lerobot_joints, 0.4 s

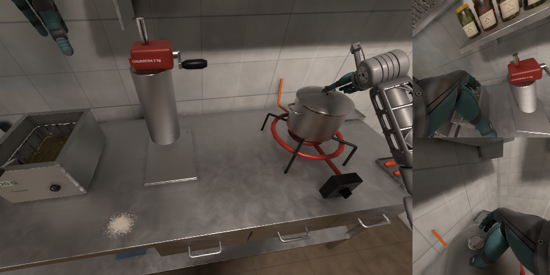R joints 44 64 -4 81 27 -85 89, 584 -708 330, 65 0 -76, -3 -100 -3, 68, tips 15 5 124, 24 88 125, 6 88 125, -10 40 66. L joints 130 7 -93 43 91 -89 48, 646 56 568, 6 -9 -99, -98 -17 -5, 96, tips 15 12 123, 21 -106 124, 4 -106 125, -13 -107 122. Torso joints 388. Base. Camera 235 -33 656, 65 -29 -70, -41 -91 0
{"right_j1.pos": 43.7, "right_j2.pos": 63.7, "right_j3.pos": -4.0, "right_j4.pos": 81.2, "right_j5.pos": 26.9, "right_j6.pos": -84.5, "right_j7.pos": 89.4, "right_grip.pos": 71, "right_thumb_x.pos": 15.1, "right_thumb_y.pos": 5.3, "right_thumb_z.pos": 124.5, "right_index_x.pos": 23.6, "right_index_y.pos": 88.5, "right_index_z.pos": 125.4, "right_middle_x.pos": 6.0, "right_middle_y.pos": 88.2, "right_middle_z.pos": 125.3, "right_ring_x.pos": -9.9, "right_ring_y.pos": 40.2, "right_ring_z.pos": 65.6, "left_j1.pos": 130.2, "left_j2.pos": 6.5, "left_j3.pos": -93.4, "left_j4.pos": 43.0, "left_j5.pos": 91.3, "left_j6.pos": -88.8, "left_j7.pos": 47.6, "left_grip.pos": 100, "left_thumb_x.pos": 15.0, "left_thumb_y.pos": 12.0, "left_thumb_z.pos": 123.1, "left_index_x.pos": 21.1, "left_index_y.pos": -105.6, "left_index_z.pos": 124.2, "left_middle_x.pos": 4.0, "left_middle_y.pos": -106.2, "left_middle_z.pos": 125.3, "left_ring_x.pos": -12.6, "left_ring_y.pos": -106.9, "left_ring_z.pos": 121.5, "t1.pos": 388.4, "forward.pos": 0.0, "left.pos": 0.0, "turn_left.pos": 0.0}

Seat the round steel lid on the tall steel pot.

{"right_j1.pos": 37.3, "right_j2.pos": 68.2, "right_j3.pos": 3.8, "right_j4.pos": 93.2, "right_j5.pos": 31.3, "right_j6.pos": -93.8, "right_j7.pos": 92.0, "right_grip.pos": 73, "right_thumb_x.pos": 15.3, "right_thumb_y.pos": 4.0, "right_thumb_z.pos": 124.4, "right_index_x.pos": 23.5, "right_index_y.pos": 89.2, "right_index_z.pos": 125.4, "right_middle_x.pos": 5.9, "right_middle_y.pos": 89.2, "right_middle_z.pos": 125.3, "right_ring_x.pos": -9.9, "right_ring_y.pos": 40.0, "right_ring_z.pos": 65.1, "left_j1.pos": 130.2, "left_j2.pos": 6.5, "left_j3.pos": -93.4, "left_j4.pos": 43.0, "left_j5.pos": 91.2, "left_j6.pos": -88.8, "left_j7.pos": 47.6, "left_grip.pos": 100, "left_thumb_x.pos": 15.0, "left_thumb_y.pos": 11.9, "left_thumb_z.pos": 123.1, "left_index_x.pos": 21.1, "left_index_y.pos": -105.6, "left_index_z.pos": 124.2, "left_middle_x.pos": 4.0, "left_middle_y.pos": -106.2, "left_middle_z.pos": 125.3, "left_ring_x.pos": -12.6, "left_ring_y.pos": -106.9, "left_ring_z.pos": 121.5, "t1.pos": 388.4, "forward.pos": -0.2, "left.pos": 0.1, "turn_left.pos": 0.0}
